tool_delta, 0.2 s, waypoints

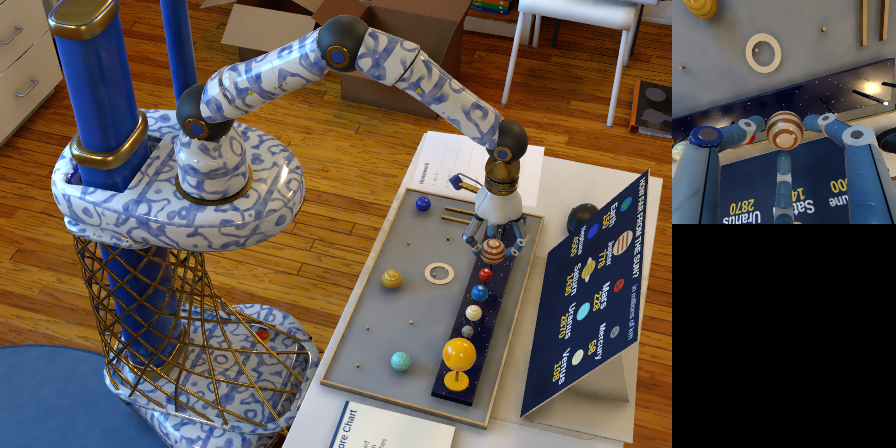R 270 1255 1251, 0 100 1, 91 0 42, 51, tips 0 -34 147, 30 16 147, -29 17 146. Camera 1378, -2 69 72, 100 3 0

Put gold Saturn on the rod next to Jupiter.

R507486481500500500504t500499500i501502500m498501500
